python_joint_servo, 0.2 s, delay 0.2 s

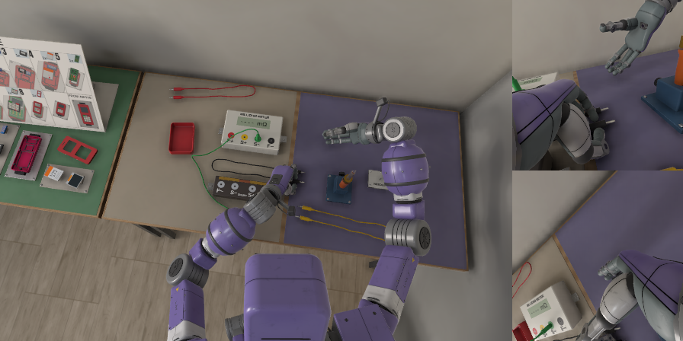R joints 99 47 -32 60 89 -88 88, 662 -302 92, 17 95 -27, 37 -32 -87, 96, tips 15 -12 123, 21 106 124, 4 106 125, -13 107 122. L joints 85 5 -56 96 28 -64 54, 556 -184 1, 1 -49 -87, -92 33 -20, 5, tips 18 -31 107, 18 -60 108, 6 -43 74, -10 -40 66. Torso joints 261. Base. Camera 259 19 1068, 32 -8 -94, -21 -98 1
right.servo_j([1.727, 0.827, -0.550, 1.050, 1.559, -1.531, 1.529])
right.gripper.move(0.096)
right.move_thumb(0.015, -0.012, 0.123)
right.move_index(0.021, 0.106, 0.124)
right.move_middle(0.004, 0.106, 0.125)
right.move_ring(-0.013, 0.107, 0.122)
left.servo_j([1.486, 0.089, -0.973, 1.674, 0.485, -1.125, 0.946])
left.gripper.move(0.005)
left.move_thumb(0.018, -0.031, 0.107)
left.move_index(0.018, -0.060, 0.108)
left.move_middle(0.006, -0.043, 0.074)
left.move_ring(-0.010, -0.040, 0.066)
torso.move(0.261)
base.move(0.000, 0.000, 0.000)

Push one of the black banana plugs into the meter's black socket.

left.servo_j([1.484, 0.091, -0.971, 1.685, 0.510, -1.166, 0.952])
left.gripper.move(0.001)
left.move_thumb(0.017, -0.036, 0.106)
left.move_index(0.018, -0.055, 0.108)
left.move_ring(-0.010, -0.040, 0.065)
